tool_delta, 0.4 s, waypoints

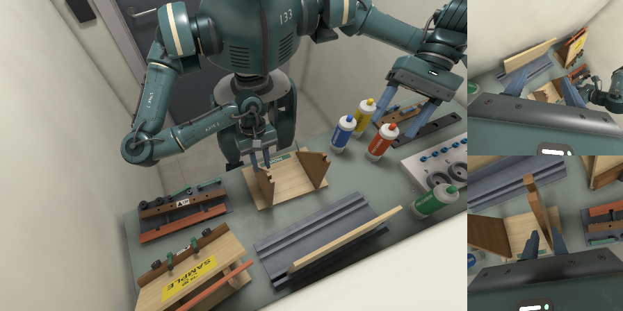R 19 681 366, 14 91 -39, -95 1 -32, 26. L 287 443 321, -45 67 -59, -89 -26 38, 66. Base. Camera 842, -8 86 51, 100 10 0

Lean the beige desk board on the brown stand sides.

R517524467500499500500 L505489571499481529464 B499500500
